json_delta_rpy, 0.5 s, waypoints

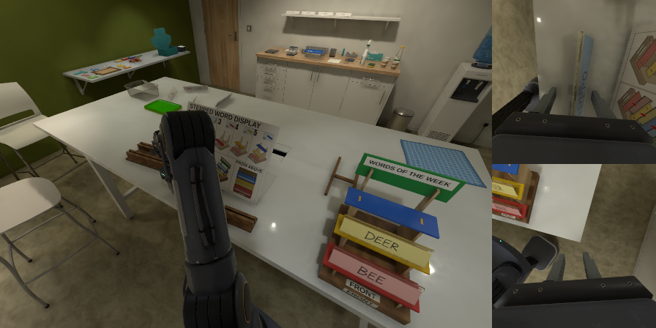R 447 -387 338, 23 20 -95, 65 -76 0, 34. L 173 671 24, 0 0 -100, 94 35 0, 68. Base. Head 51 40. Camera 25 67 615, 48 60 -65, 78 -62 0

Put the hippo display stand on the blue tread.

{"right": {"position": {"x": 0.0, "y": -1.1, "z": -0.3}, "rotation": {"roll": 0.2, "pitch": -0.5, "yaw": 0.5}}, "left": {"position": {"x": 0.3, "y": -0.3, "z": -13.2}, "rotation": {"roll": -0.2, "pitch": 0.1, "yaw": 0.0}, "grip": 0.59}, "base": {"forward": -0.2, "left": -0.9, "turn_left": -0.1}}
